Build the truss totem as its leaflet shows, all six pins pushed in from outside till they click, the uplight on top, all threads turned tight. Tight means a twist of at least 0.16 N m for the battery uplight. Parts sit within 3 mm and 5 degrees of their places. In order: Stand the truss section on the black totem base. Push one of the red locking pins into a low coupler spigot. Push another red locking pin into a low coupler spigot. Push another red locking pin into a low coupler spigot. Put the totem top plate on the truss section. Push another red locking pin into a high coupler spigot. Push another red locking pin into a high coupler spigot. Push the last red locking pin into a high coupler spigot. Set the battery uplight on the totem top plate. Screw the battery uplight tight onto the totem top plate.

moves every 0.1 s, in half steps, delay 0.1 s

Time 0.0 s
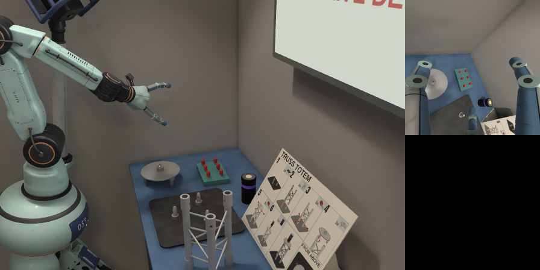C524 R455622599553550569584481449142t500418647i571541647m429541647e349544541

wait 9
R501500498t500501500i499500500m501500500
R506504486495500497500t500512500i490494500m510494500
R510506470489500497500
R518510452482500495500t500510499i491495499m509495499
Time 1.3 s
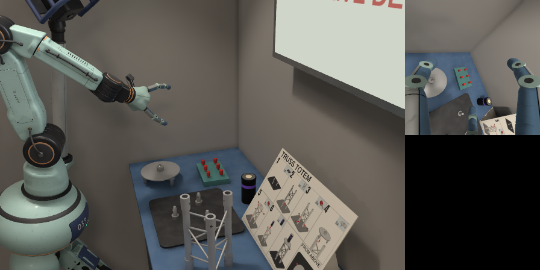C524 R456622597554551567584479449133t500426647i564537647m436537647e349544542

R523514440478498494500t500507499i491495499m509495499
R524516435474496495500t500506500i490495500m510495500
R523516433472496495500t500505500i490494500m510494500
R521514432472496495500t500506500i489494500m511494500
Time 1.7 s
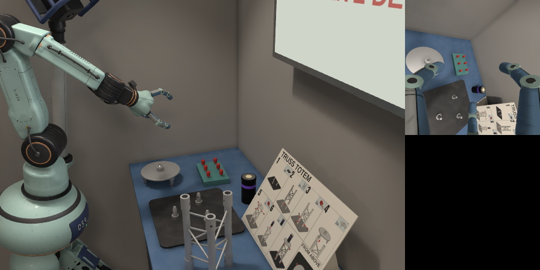C524 R460625583554559559584467456108t500435647i553531647m447531647e351544546

R520514430472496495500t500507500i490494500m510494500
R520514430472496497500t500508500i490494500m510494500
R518516431472494497500t500509500i490494500m510494500
R518514431472492497500t500509500i490494500m510494500
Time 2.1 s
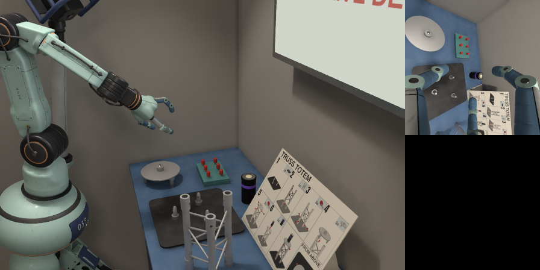C524 R464628568554569548584457467084t500444647i541524647m459524647e355543550

R518514429471490500500t500509500i490494500m510494500
R518514431471490502500t500511500i490494500m510494500
R518514431471490502500t500512500i496497500m504497500
R518512429471490502500t500512500i496497500m504497500
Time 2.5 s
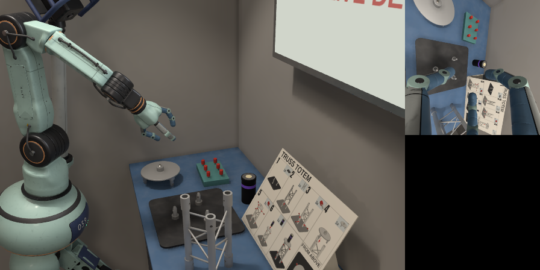C524 R468632552551577537586452483057t500457647i529517647m471517647e361543551

R516510429473488501500t500512500i497498500m503498500
R516512429473486501500t500507498i488493496m512493496
R516512431474486503500t500504500i498499500m502499500
R516512431472486504500t500509497i490494496m510494496
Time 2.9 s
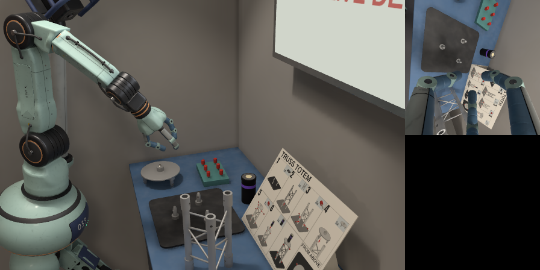C524 R471635536547584526587451501037t500470646i522512645m478512645e369543550

R516512429472486504500t500517494i482490491m518490491
R518510429474486505500t500499501i504503501m496503501
R518510429475484507500
R518512431475484507500
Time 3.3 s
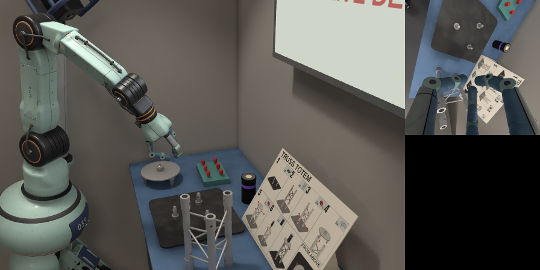C524 R475637521541590515588456520023t500477644i516509643m484509643e377544547

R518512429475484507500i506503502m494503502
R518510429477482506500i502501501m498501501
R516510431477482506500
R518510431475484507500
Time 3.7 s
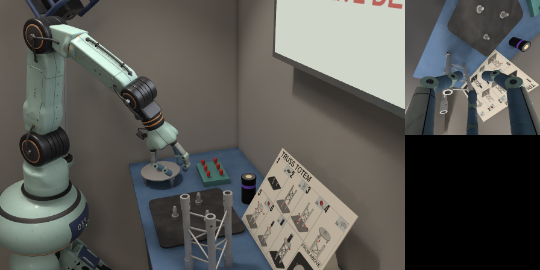C524 R478639505535593504586466539041t500471646i525514646m475514646e386546542

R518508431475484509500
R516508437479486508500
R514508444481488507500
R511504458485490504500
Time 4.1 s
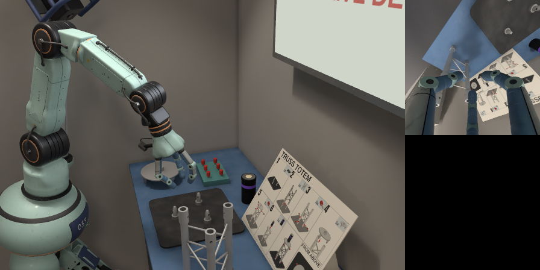C524 R482642490530595493582479553042t500471646i525514647m475514647e394548538

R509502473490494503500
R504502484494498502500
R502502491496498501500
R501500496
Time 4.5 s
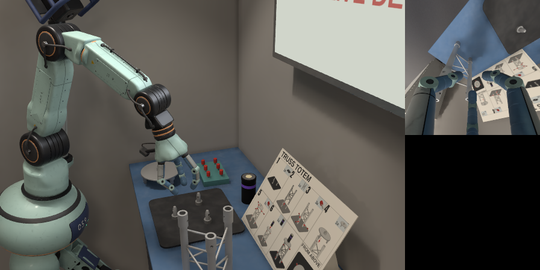C524 R483642484528595488580484558042t500471646i525514647m475514647e397550535

hold
hold
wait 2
R498494486499504498500
R497488468501508496500
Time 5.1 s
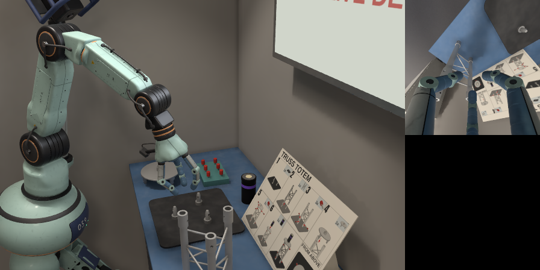C524 R483642484528595487580485558042t500471646i525514647m475514647e397550535

R500482446500510494500
R502482433500510494500
R502494433499502498500
R500508446499492502500
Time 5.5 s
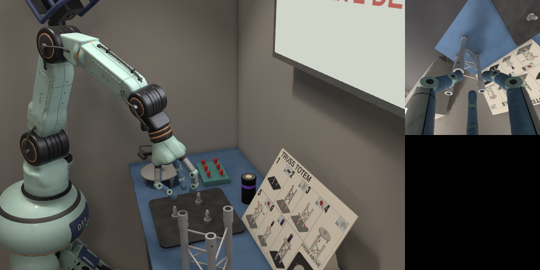C524 R483638472531594486583481553042t500471646i525514647m475514647e398551532

R498516463497490505500
R498516478499490504500
R497512490499492504500
R498508494499494502500
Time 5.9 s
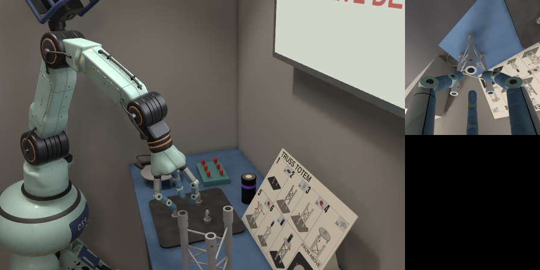C524 R483642464528595487579484559042t500471646i525514647m475514647e402554527

hold
hold
hold
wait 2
R498518501502500499500
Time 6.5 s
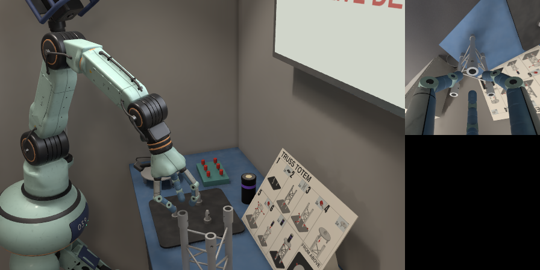C524 R483642464528595487578485561042t500471646i525514647m475514647e403554526

R498538501
R498558501
R498568501
R498564501
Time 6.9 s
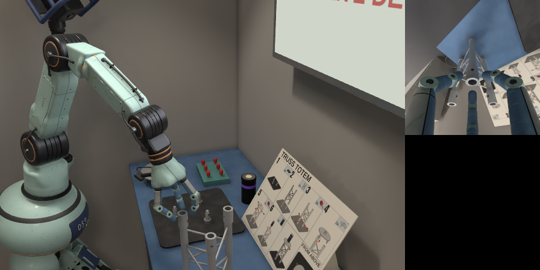C524 R482651464528595488578484560042t500471646i525514647m475514647e404555524

R500550500
R501534502
R501520502
R500510500
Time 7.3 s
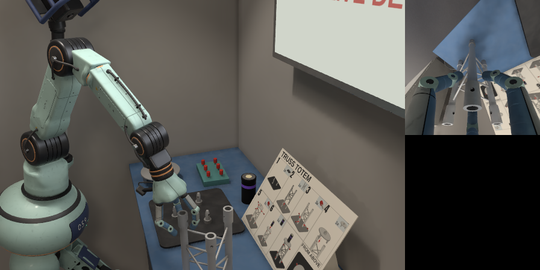C524 R482661464528595488578484560042t500471646i525514647m475514647e408558522

hold
hold
Rt500505500i496498500m504498500
hold
Rt500505500i496498500m504498500
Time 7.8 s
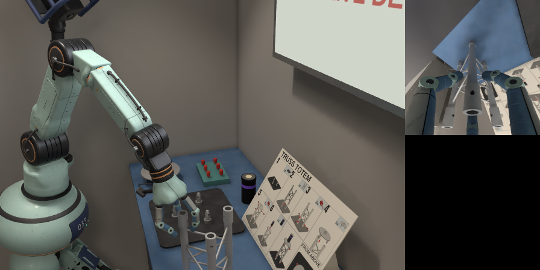C524 R482662464528595488578484560040t500472646i524514647m476514647e408558521

Rt500505500i496498500m504497500
Rt500505500i496498500m504497500
Rt500505500i496497500m504497500
Rt500505500i496497500m505498500
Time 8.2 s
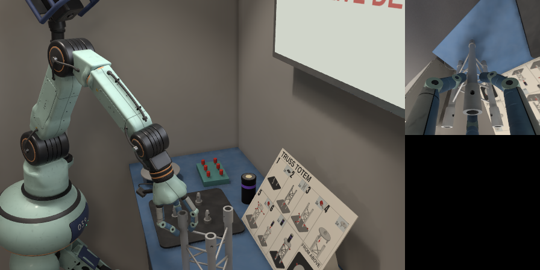C524 R482662464528595488578484560027t500479646i519511647m481511647e408558521

Rt500505500i496497500m502499500
Rt500499500i495498500m500500499
Rt500499500i495498500
Rt500507497i493496496m509495496
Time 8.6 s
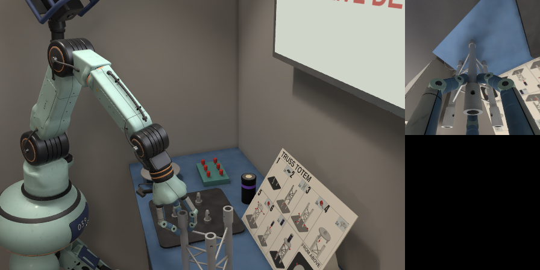C524 R482662464528595488578484560021t500482647i515509647m482510647e408558521

R500500500t500519491i480488486m523487487
Rt500524487i473485480m529483481
Ri474485481m527484482
hold
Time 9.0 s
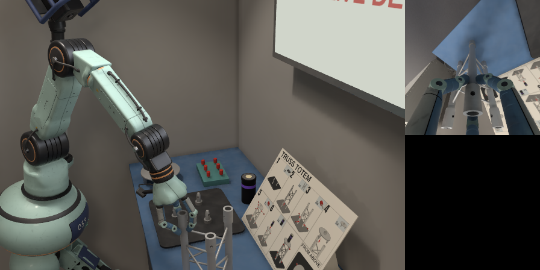C524 R482662464528595488578485560015t500485646i513508646m485509646e408558521

Rt500521488m526485482
Ri475483481m527485481
hold
Rt500522487i474482479m528484479
Rt500523487i473482479
R498494501t500523486i473482478m529483478
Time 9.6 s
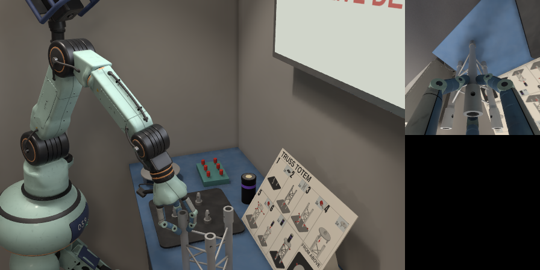C524 R482662464527595488578485560015t500486646i512508646m486509646e408559521

Rt500524486i472481478m530483477
R500496500t500524485i472481477
Rt500525485m531482476
Ri471480476m532482475
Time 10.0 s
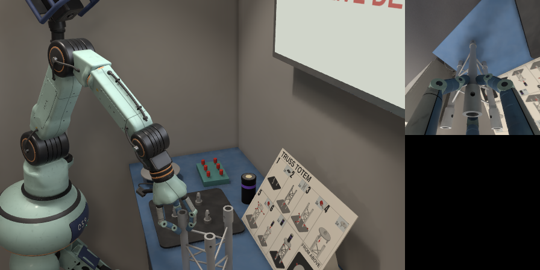C524 R482662464527595488578485560015t500486645i512508645m486509646e408558521

R500488500t500526484i470480475m532481474
R500472500t500526483i470479474m533481472
R499460502t500527483m533480472
R498454507t500528481i468478471m535479469
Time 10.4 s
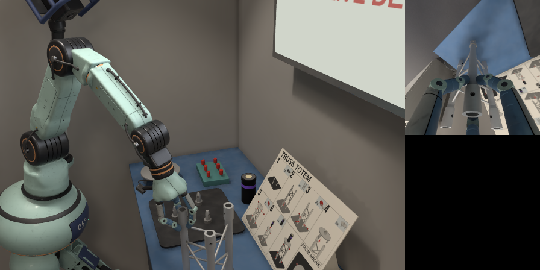C524 R482658464527595488578485560014t500486645i512508645m486509646e407558522

R498458521499496498500
R496468545499490498500i468478472
R491474573499486498500
R487476597499482498500
